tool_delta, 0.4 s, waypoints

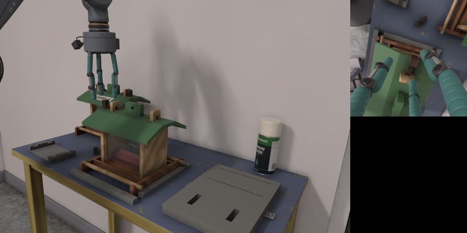R -236 164 878, 3 100 3, -43 -1 90, 61. Base. Camera 385, 1 26 97, 100 -5 0

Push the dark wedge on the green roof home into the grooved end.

R503483502510498499529 B500500500
